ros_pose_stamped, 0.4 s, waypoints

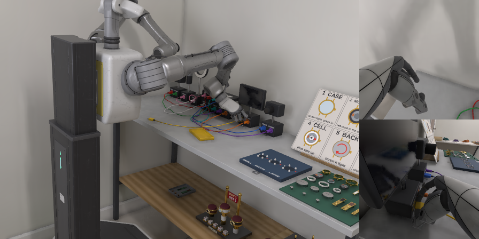R 740 -114 23, 50 -2 -87, -4 -100 0, 5, tips 17 36 121, 25 65 122, 7 49 67, -11 46 60. L 452 322 193, 45 37 -82, 65 -76 1, 17, tips 16 -28 123, 17 -74 124, 7 -47 80, -11 -43 71. Base. Camera -717 -1392 655, 60 73 -32, 78 -62 6
right_pose: {position: {x: 0.7404, y: -0.1142, z: 0.0232}, orientation: {x: 0.965, y: -0.021, z: 0.260, w: 0.006}}
right_gripper: {position: 0.0047}
right_thumb: {thumb_x: 0.0174, thumb_y: 0.0360, thumb_z: 0.1211}
right_index: {index_x: 0.0254, index_y: 0.0649, index_z: 0.1225}
right_middle: {middle_x: 0.0072, middle_y: 0.0489, middle_z: 0.0674}
right_ring: {ring_x: -0.0112, ring_y: 0.0464, ring_z: 0.0602}
left_pose: {position: {x: 0.4517, y: 0.3219, z: 0.1933}, orientation: {x: -0.894, y: -0.328, z: -0.287, w: 0.102}}
left_gripper: {position: 0.0167}
left_thumb: {thumb_x: 0.0159, thumb_y: -0.0280, thumb_z: 0.1227}
left_index: {index_x: 0.0173, index_y: -0.0745, index_z: 0.1237}
left_middle: {middle_x: 0.0070, middle_y: -0.0473, middle_z: 0.0802}
left_ring: {ring_x: -0.0108, ring_y: -0.0432, ring_z: 0.0710}
base: {forward: 0.0000, left: 0.0000, turn_left: 0.000}

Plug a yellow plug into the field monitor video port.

right_pose: {position: {x: 0.7435, y: -0.1134, z: 0.0226}, orientation: {x: 0.964, y: -0.020, z: 0.265, w: 0.006}}
right_gripper: {position: 0.0070}
right_thumb: {thumb_x: 0.0170, thumb_y: 0.0342, thumb_z: 0.1208}
right_index: {index_x: 0.0191, index_y: 0.0669, index_z: 0.1224}
right_middle: {middle_x: 0.0072, middle_y: 0.0492, middle_z: 0.0658}
right_ring: {ring_x: -0.0112, ring_y: 0.0474, ring_z: 0.0597}
left_pose: {position: {x: 0.4526, y: 0.3217, z: 0.1929}, orientation: {x: -0.896, y: -0.323, z: -0.287, w: 0.100}}
left_gripper: {position: 0.0162}
left_thumb: {thumb_x: 0.0166, thumb_y: -0.0285, thumb_z: 0.1228}
left_index: {index_x: 0.0176, index_y: -0.0740, index_z: 0.1236}
left_middle: {middle_x: 0.0070, middle_y: -0.0473, middle_z: 0.0803}
left_ring: {ring_x: -0.0108, ring_y: -0.0431, ring_z: 0.0703}
base: {forward: 0.0000, left: -0.0001, turn_left: 0.000}
